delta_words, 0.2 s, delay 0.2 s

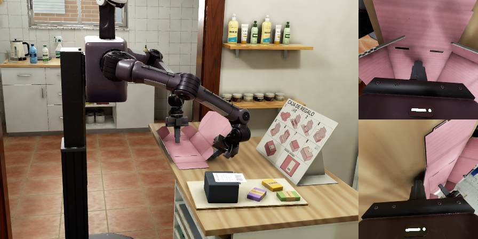R 187 684 1733, -46 70 55, -86 -51 -7, 0. L 16 691 1940, 7 96 -27, 97 0 24, 0. Base. Camera 1583, 1 29 96, 100 -4 0

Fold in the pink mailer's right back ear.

R left 27 up 23 near 7 tipaway 3 tipright 9 open 1 L right 1 down 11 tipaway 0 B500500500
